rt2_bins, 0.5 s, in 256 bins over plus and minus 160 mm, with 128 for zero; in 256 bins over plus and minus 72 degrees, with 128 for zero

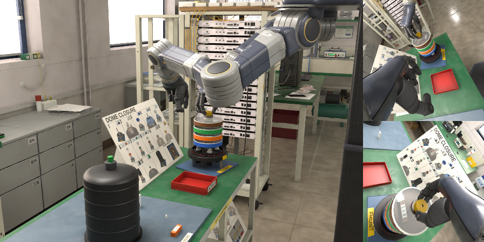R 479 -141 246, 0 -1 -100, 76 65 -1, 23, tips 15 28 124, 24 66 126, 6 66 125, -10 41 57, -21 40 52. L 442 177 314, -14 -3 -99, -23 97 0, 29, tips 16 -16 107, 16 -78 107, 6 -44 74, -10 -40 66, -22 -39 60. Base. Camera -110 1341 611, 42 -87 -25, -90 -44 0

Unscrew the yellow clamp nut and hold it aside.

0 129 128 129 128 128 162 232 128 128 128 128 128 128 128 128 128 127 129 127 128 129 128 128 128 128 128 128 128 177 128 128 128 128 128 128 128 128 128 128 128 128 128 128 128 128 128 128
